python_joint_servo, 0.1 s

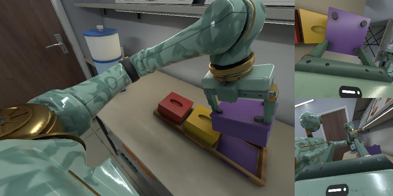R joints 25 89 -25 126 4 72 -136, 373 -216 265, 0 92 38, 100 0 0, 63. L joints 94 23 -55 115 120 -113 121, 464 -1 201, 23 -48 -85, -11 -88 46, 96. Torso joints 234. Base. Head 42 43. Camera 174 56 413, 54 49 -68, 67 -74 0
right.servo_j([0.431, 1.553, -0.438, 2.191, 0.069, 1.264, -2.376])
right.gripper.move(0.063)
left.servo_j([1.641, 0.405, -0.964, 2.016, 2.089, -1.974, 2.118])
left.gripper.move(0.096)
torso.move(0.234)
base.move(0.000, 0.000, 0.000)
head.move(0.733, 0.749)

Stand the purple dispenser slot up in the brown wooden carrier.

right.servo_j([0.431, 1.552, -0.438, 2.190, 0.067, 1.265, -2.375])
left.servo_j([1.565, 0.414, -0.899, 2.180, 1.984, -1.834, 2.221])
left.gripper.move(0.086)
head.move(0.732, 0.749)
